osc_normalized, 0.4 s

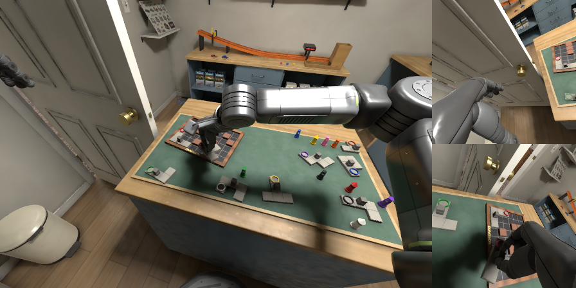R 489 -39 960, 0 1 -100, 91 42 0, 2, tips 15 36 124, 16 60 125, 7 45 62, -10 42 56, -22 42 51. L 427 325 1190, 0 0 -100, -100 0 0, 96, tips 15 12 123, 21 -106 124, 4 -106 125, -13 -107 122, -28 -104 102. Base. Camera 122 -10 1331, 71 -11 -70, -13 -99 1

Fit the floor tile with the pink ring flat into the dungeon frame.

[0.127, -0.092, 0.001, -0.008, 0.012, -0.443, 0.99, 0.000, 0.000, 0.000, 0.000, 0.000, 0.000, 0.000, 0.000, 0.000, 0.000, 0.000, 0.000, 0.000, 0.000, 0.000, -0.002, -0.001, 0.001, 0.000, 0.000, 0.000, -1.00, 0.000, 0.000, 0.000, 0.000, 0.000, 0.000, 0.000, 0.000, 0.000, 0.000, 0.000, 0.000, 0.000, 0.000, 0.000, 0.000, 0.000, 0.000]
